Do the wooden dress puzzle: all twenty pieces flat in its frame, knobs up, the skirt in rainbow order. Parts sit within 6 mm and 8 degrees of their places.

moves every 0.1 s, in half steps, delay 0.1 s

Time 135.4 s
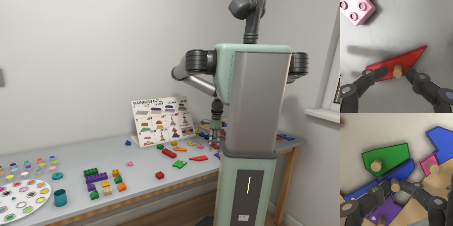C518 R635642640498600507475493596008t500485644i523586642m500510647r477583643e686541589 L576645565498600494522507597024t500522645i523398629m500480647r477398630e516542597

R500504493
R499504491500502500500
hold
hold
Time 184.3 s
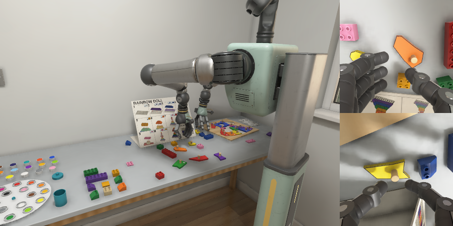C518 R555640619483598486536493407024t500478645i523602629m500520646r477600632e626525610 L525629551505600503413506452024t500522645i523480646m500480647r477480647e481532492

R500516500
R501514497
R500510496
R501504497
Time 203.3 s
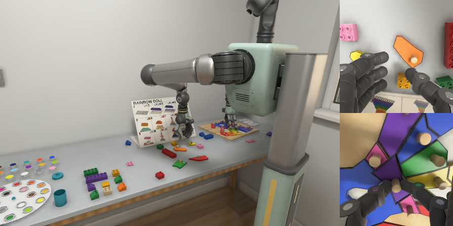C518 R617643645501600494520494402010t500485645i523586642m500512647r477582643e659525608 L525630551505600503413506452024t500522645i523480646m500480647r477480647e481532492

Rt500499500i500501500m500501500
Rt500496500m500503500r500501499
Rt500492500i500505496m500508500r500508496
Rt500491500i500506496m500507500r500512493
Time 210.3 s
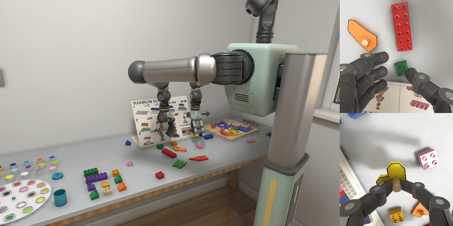C518 R544631575502600494528494404007t500487645i523588639m500512647r477592638e604526605 L498625543506600503413507452024t500522645i523480646m500480647r477480647e471527476

R576498592499464498500i500495503
R574498593499460498500e565476516
R576500592500458500500e564478514
R576498592501456502500e563480509 Le502494506
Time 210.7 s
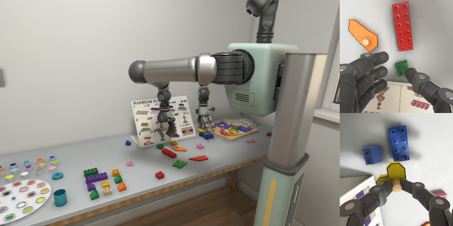C518 R560631595504600494552493415007t500487645i523583643m500512647r477591638e621521610 L498625543506600503413506452024t500522645i523480646m500480647r477480647e471527476

R577498593500454500500
R574498593500454500500
R576500592500454500500
R573498591501456502500e547500499
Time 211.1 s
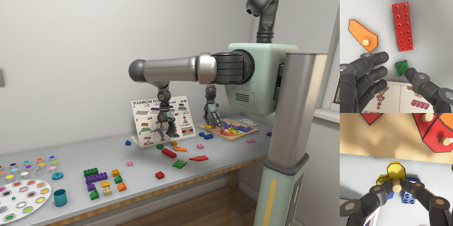C518 R577631616505600495577493437007t500487645i523582643m500512647r477591638e635517611 L498625543506600503413506452024t500522645i523480646m500480647r477480647e471526476

R573498591502458499500e538506500
R573498591502460499500e532510498 Le502504503
R574500593500462500500e525514498
R573504591500466500500e511510498
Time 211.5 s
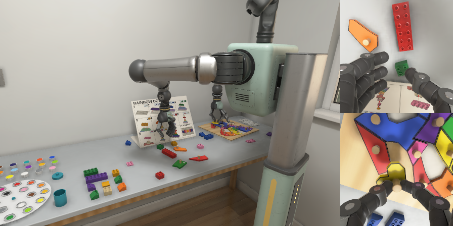C518 R593631637506600498593494464007t500487645i523582643m500512647r477591638e645518611 L498625543506600503413506452024t500522645i523480646m500480647r477480647e471527476

R564512578502474499500e502520499
R550520563503480501500e494526502
R530534533
R509536511502496499500
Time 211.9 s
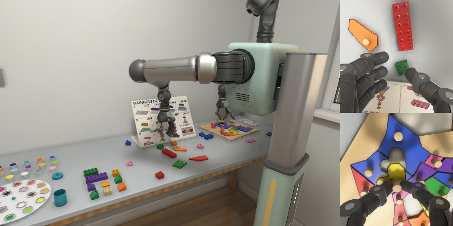C518 R607634654506600498598494484007t500487645i523582643m500512647r477591638e647522610 L498625543506600503413506452024t500522645i523480646m500480647r477480647e471526476

R499526498
R500514496
R500504496501500502500
hold
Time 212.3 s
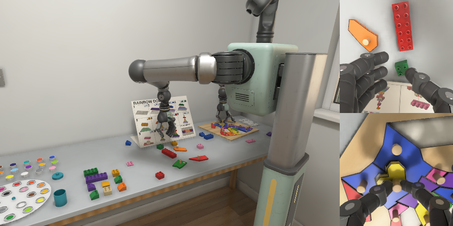C518 R608640656507600499599493485007t500487645i523582643m500512647r477591638e645525610 L498625543506600503413506452024t500522645i523480646m500480647r477480647e471527476

hold
hold
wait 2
R500496496
hold
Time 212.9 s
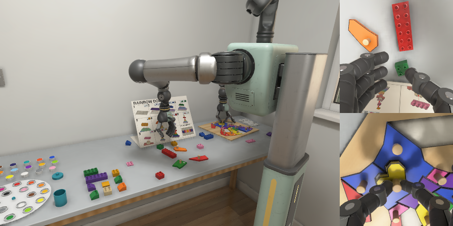C518 R608640656506600499599494485007t500487645i523582643m500512647r477591638e645525610 L498625543506600503413506452024t500522645i523480646m500480647r477480647e471527476

R500496496
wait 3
R499498498502502499500
R497498499502504499500
hold
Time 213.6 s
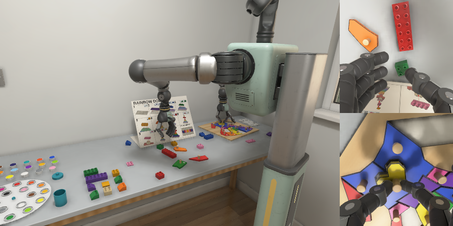C518 R608640656506600499599494485007t500487645i523582643m500512647r477591638e645525610 L498625543506600503413506452024t500522645i523480646m500480647r477480647e471527476

R501500497
R501502497
R501504497
R500504496
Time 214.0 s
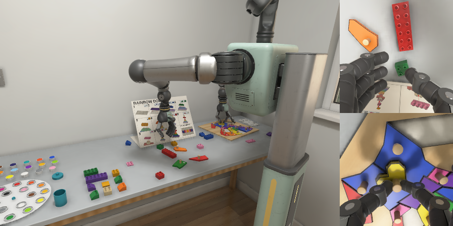C518 R608641656507600500598493484007t500487645i523582643m500512647r477591638e645526610 L498625543506600503413506452024t500522645i523480646m500480647r477480647e471527476

R500504496
R499504498
R501506497
hold
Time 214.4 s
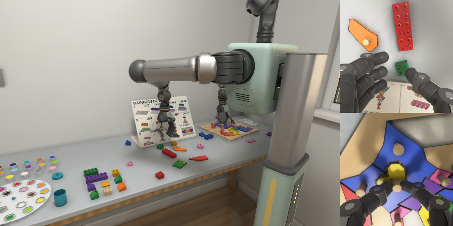C518 R608642656507600499598493484007t500487645i523582643m500512647r477591638e644527610 L498625543506600503413506452024t500522645i523480646m500480647r477480647e471527476

hold
hold
Rt500503499m500495498
Rt500501500m500499500
Rt500499500m500501500
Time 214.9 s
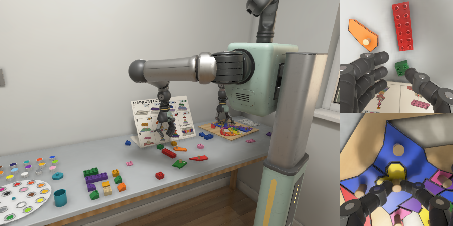C518 R608643656507600500598493484008t500487645i523582643m500512647r477591638e644527610 L498625543506600503413506452024t500522645i523480646m500480647r477480647e471527476

hold
Rt500499500m500501500
Rt500498500
Rt500495499i500501499m500505499r500501499
Rt500492499i500511494m500507499r500506496
Rt500494500i500514492m500505500r500508494
Rt500496500i500513491m500503500r500509493
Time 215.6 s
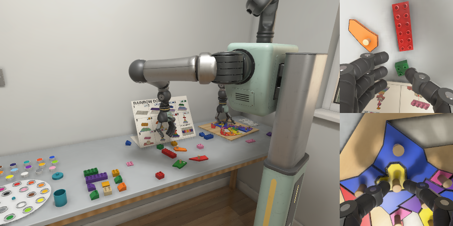C518 R608643656507600500598493484020t500481645i523588640m500519647r477594636e644527610 L498625543506600503413506452024t500522645i523480646m500480647r477480647e471527476

Ri500508493r500506495
Ri500507494r500504496
R501486497i500509493 L488498493
R501466497i500507494r500502498 L468498487
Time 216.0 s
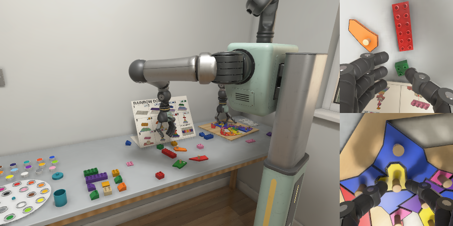C518 R608643656507600499598493484024t500478645i523598633m500520647r477600631e644527610 L498625543506600503412506452024t500522645i523480646m500480647r477480647e471527476

R497448495i500503497r500504496 L435498477
R491438487r500504496 L406498468
R475446468500496500500 L400498467
R451470441500492500500 L418498472
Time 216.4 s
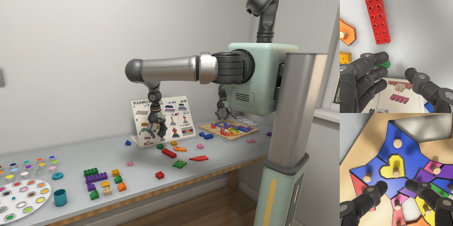C518 R607632654506600500598494484024t500478645i523602629m500520647r477599632e648522610 L483625538506600503413506452024t500522645i523480646m500480647r477480647e469526469

R431490418499488498500 L445498481
R423500407499484498500 L472500490
R420500402500482500500e455498508 L487500494
R419500400500480500500e447500506 Le502494506
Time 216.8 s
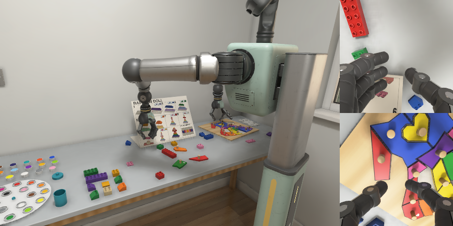C518 R592631637507600500600493494024t500478645i523603629m500520647r477599632e646520611 L472625535506600503413507452024t500522645i523480646m500480647r477480647e467525465

R417500401500478500500e439504501
R418500403498476501500e429504500
R418502403498476501500e420502497
R418502403500476500500e416510492
